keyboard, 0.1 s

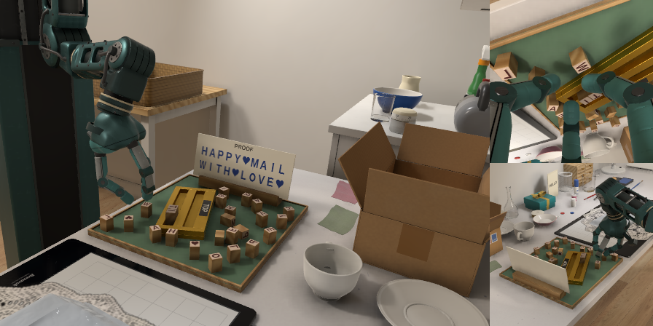R -173 332 700, 36 93 -9, 90 -32 31, 26, tips 0 -22 153, 18 11 152, -18 11 153. Base. Camera 399, 3 35 94, 100 -8 0

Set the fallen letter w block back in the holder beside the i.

> k1 q9 j5
